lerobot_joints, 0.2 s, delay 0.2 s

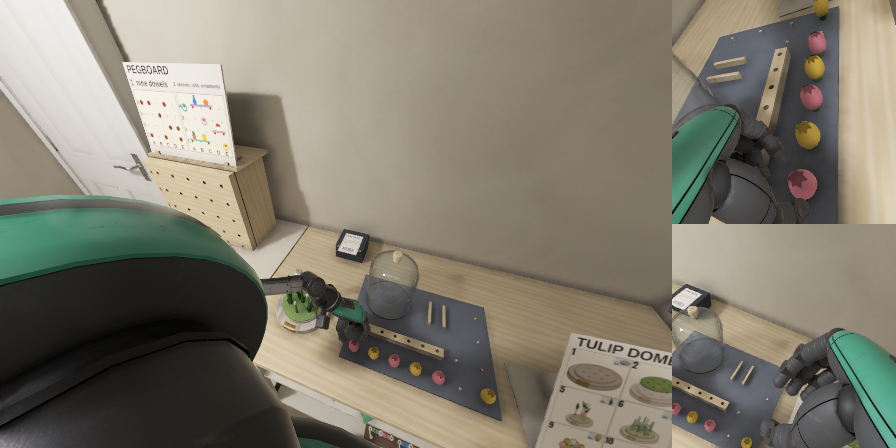R joints 54 65 -34 118 -87 74 -151, 420 -161 480, -18 38 -91, 91 42 -1, 30, tips 15 24 125, 21 69 126, 4 70 125, -12 70 122, -28 72 109. L joints -11 53 -23 103 76 -40 -29, 321 223 67, -17 -19 -97, -77 64 1, 22, tips 15 -21 125, 15 -73 126, 6 -44 74, -10 -41 66, -22 -39 60. Torso joints 425. Base. Head 42 38. Camera 66 58 717, 58 53 -62, 67 -74 0
{"right_j1.pos": 53.6, "right_j2.pos": 64.9, "right_j3.pos": -33.7, "right_j4.pos": 118.1, "right_j5.pos": -86.8, "right_j6.pos": 73.6, "right_j7.pos": -150.8, "right_grip.pos": 31, "right_thumb_x.pos": 15.0, "right_thumb_y.pos": 24.1, "right_thumb_z.pos": 124.5, "right_index_x.pos": 21.0, "right_index_y.pos": 69.1, "right_index_z.pos": 125.6, "right_middle_x.pos": 4.0, "right_middle_y.pos": 69.5, "right_middle_z.pos": 125.1, "right_ring_x.pos": -12.4, "right_ring_y.pos": 70.1, "right_ring_z.pos": 121.7, "right_little_x.pos": -27.7, "right_little_y.pos": 71.8, "right_little_z.pos": 109.3, "left_j1.pos": -10.9, "left_j2.pos": 53.4, "left_j3.pos": -23.0, "left_j4.pos": 102.8, "left_j5.pos": 75.6, "left_j6.pos": -40.3, "left_j7.pos": -28.8, "left_grip.pos": 23, "left_thumb_x.pos": 14.9, "left_thumb_y.pos": -20.9, "left_thumb_z.pos": 124.9, "left_index_x.pos": 15.3, "left_index_y.pos": -72.6, "left_index_z.pos": 125.6, "left_middle_x.pos": 5.8, "left_middle_y.pos": -43.8, "left_middle_z.pos": 74.4, "left_ring_x.pos": -9.7, "left_ring_y.pos": -40.7, "left_ring_z.pos": 65.6, "left_little_x.pos": -21.6, "left_little_y.pos": -39.1, "left_little_z.pos": 59.7, "t1.pos": 424.9, "forward.pos": 0.0, "left.pos": 0.0, "turn_left.pos": 0.0, "pan.pos": 42.0, "tilt.pos": 38.1}

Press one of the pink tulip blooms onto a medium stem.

{"right_j1.pos": 53.6, "right_j2.pos": 64.9, "right_j3.pos": -33.7, "right_j4.pos": 118.1, "right_j5.pos": -86.8, "right_j6.pos": 73.6, "right_j7.pos": -150.8, "right_grip.pos": 31, "right_thumb_x.pos": 15.1, "right_thumb_y.pos": 24.0, "right_thumb_z.pos": 124.5, "right_index_x.pos": 21.0, "right_index_y.pos": 69.4, "right_index_z.pos": 125.8, "right_middle_x.pos": 4.1, "right_middle_y.pos": 68.9, "right_middle_z.pos": 125.1, "right_ring_x.pos": -12.5, "right_ring_y.pos": 70.0, "right_ring_z.pos": 121.8, "right_little_x.pos": -27.6, "right_little_y.pos": 71.6, "right_little_z.pos": 109.3, "left_j1.pos": -10.5, "left_j2.pos": 50.8, "left_j3.pos": -24.6, "left_j4.pos": 99.5, "left_j5.pos": 75.7, "left_j6.pos": -38.7, "left_j7.pos": -32.0, "left_grip.pos": 23, "left_thumb_x.pos": 14.8, "left_thumb_y.pos": -20.8, "left_thumb_z.pos": 124.8, "left_index_x.pos": 14.6, "left_index_y.pos": -72.5, "left_index_z.pos": 125.5, "left_middle_x.pos": 5.7, "left_middle_y.pos": -43.8, "left_middle_z.pos": 74.5, "left_ring_x.pos": -9.7, "left_ring_y.pos": -41.3, "left_ring_z.pos": 65.1, "left_little_x.pos": -21.5, "left_little_y.pos": -39.1, "left_little_z.pos": 59.7, "t1.pos": 424.9, "forward.pos": -0.1, "left.pos": -0.2, "turn_left.pos": 0.0, "pan.pos": 42.0, "tilt.pos": 38.1}
